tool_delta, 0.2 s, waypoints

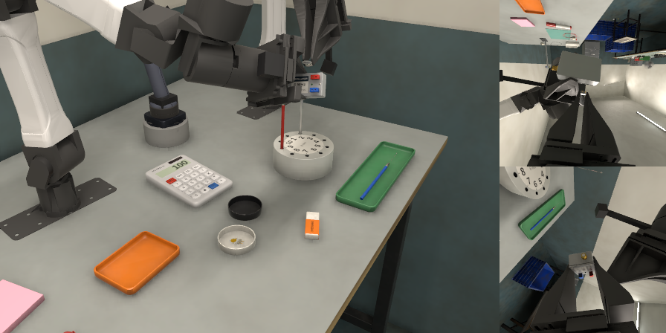R 73 259 674, 88 30 37, 7 -85 52, 34. L 87 214 667, -36 24 -90, 89 -20 -41, 10. Camera 1286, 0 51 86, 100 1 0

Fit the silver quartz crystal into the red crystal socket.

R500500500500500500490 L502507508501503499496
